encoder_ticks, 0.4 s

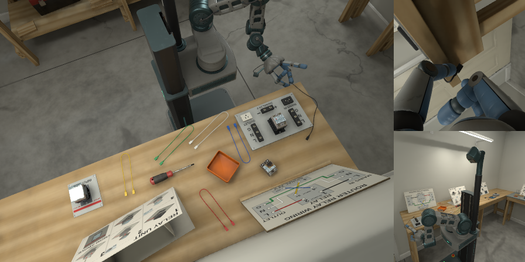R joints -83 105 64 123 70 -41 -25, 374 -226 840, 31 -89 -34, 87 41 -27, 20, tips 0 -21 160, -24 0 99, 0 18 158, -126 0 136. Torso joints 573. Base. Camera -241 -755 1996, 8 38 -92, 92 -37 -7
1104,3237,2772,3452,2841,1586,1766,20,0,-21,160,-24,0,99,0,18,158,-126,0,136,573,0,0,2048

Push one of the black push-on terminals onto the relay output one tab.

1118,3234,2774,3444,2834,1579,1754,21,0,-20,156,-24,0,99,0,18,158,-126,0,135,573,0,0,2048
